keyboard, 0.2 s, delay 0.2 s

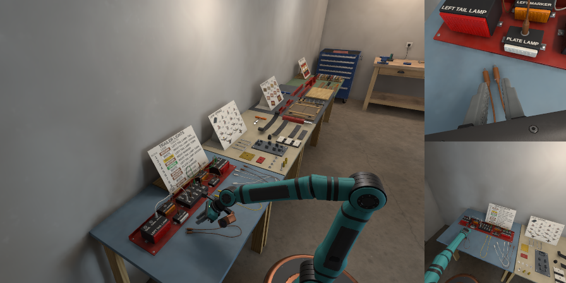R -81 963 894, -69 72 3, 5 0 100, 20. Base. Camera 1859, -1 49 87, 100 1 0

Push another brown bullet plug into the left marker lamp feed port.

> a13 f18 w1 x3
